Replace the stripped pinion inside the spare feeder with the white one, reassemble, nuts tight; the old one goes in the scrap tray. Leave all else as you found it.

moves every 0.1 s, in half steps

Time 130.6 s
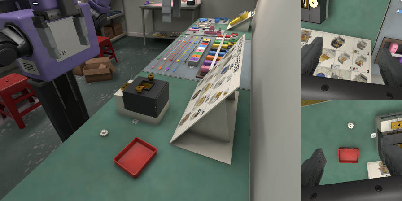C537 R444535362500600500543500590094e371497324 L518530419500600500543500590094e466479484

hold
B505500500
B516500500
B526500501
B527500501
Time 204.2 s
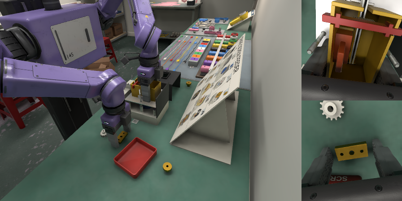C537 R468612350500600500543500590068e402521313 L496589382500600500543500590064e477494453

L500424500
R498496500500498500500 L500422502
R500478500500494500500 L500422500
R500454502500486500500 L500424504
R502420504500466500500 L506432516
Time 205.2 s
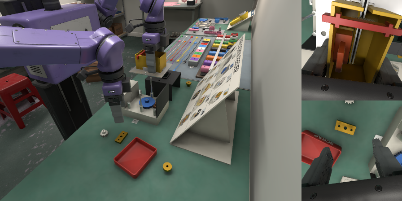C537 R471584355501600500487500599068e398514314 L503567396500600500543500590064e476484469

R548394573498408500500e559464536 L560506624
R558410586498408500500e575470544 L557512622
R567436598500408502500e591480551 L551520611
R571460606500408502500e600492557 L543526593
R567486602500416500500e596506555 L530530567
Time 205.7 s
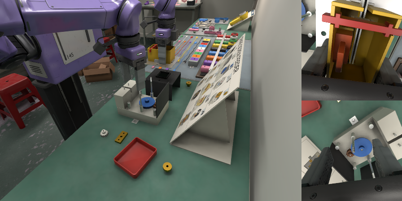C537 R484569373500600499430500571068e413508323 L514570419500600500543500590064e479482487

R559510590500426500500e585520550 L519528543
R542538565502444498500 L509518524
R527562539502460498500
R514582518502478498500 L500502502
R506594506e520548495
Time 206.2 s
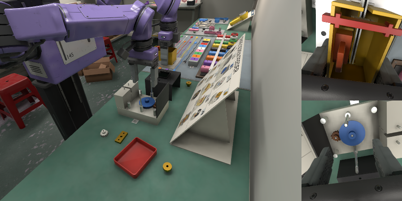C537 R491579383500600500410500544068e426513330 L515573423500600500543500590064e481483491

R500586502500496500500e516548494
R498570500
R498544500
hold
hold
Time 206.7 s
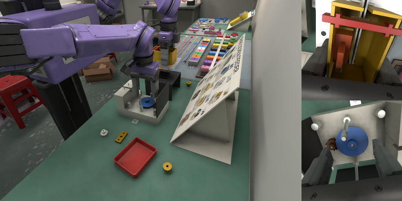C537 R491590384500600500410500543068e429520329 L515574423500600500543500590064e481483491

hold
R500500500
hold
R500506500500500500466
R500520500
R500532500
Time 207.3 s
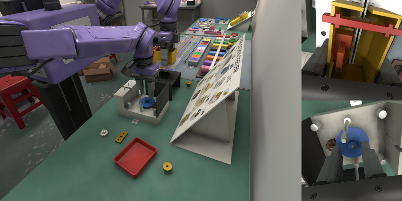C537 R491592383500600500410500543034e429521329 L515574423500600500543500590064e481483491

R498536502
R498534500
R498530500
R500524500
hold
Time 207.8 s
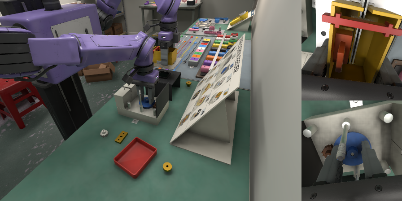C537 R491598383500600500410500543034e430524329 L515574423500600500543500590064e481483491

hold
hold
hold
R498500500500500498466
hold
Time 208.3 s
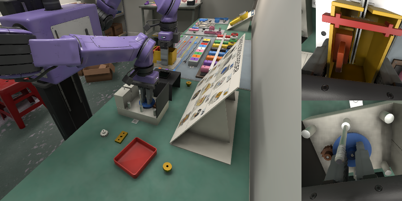C537 R491598384500600500410500543017e430524329 L515574423500600500543500590064e481483491

hold
R500500500
R500496500
R500478500e498494500
R500456500e494482500
R500432500e490470500
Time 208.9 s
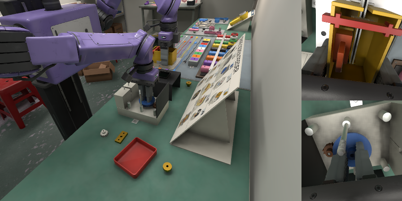C537 R491595384500600500410500543017e429523329 L515574423500600500543500590064e481483491

R500412500e488460502
R500392500e486448506
R498380500e482442509
R498382500e482444511
R492394494e480450509
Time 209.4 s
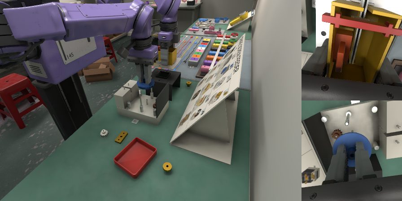C537 R491573383501600500410501543017e426513330 L515574423500600500543500590064e481483491

R475416475e464464489
R455440449e443478466
R432478422e422500444
R419510404e404518431
R413540398500500502500e398536429
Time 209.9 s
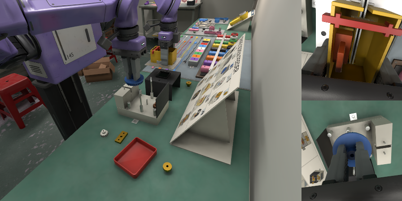C537 R482565373501600500410501543017e414510323 L515574423500600500543500590064e481483491

R411556398e394548433
R413568402e394558441
R415576404e391564449
R417582406
R417586408
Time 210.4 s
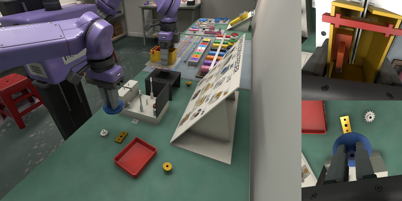C537 R464579351501600500410500543017e393521311 L515574423500600500543500590064e481484491

R419590410
R424592414
R430596420
R436596428
R450588445
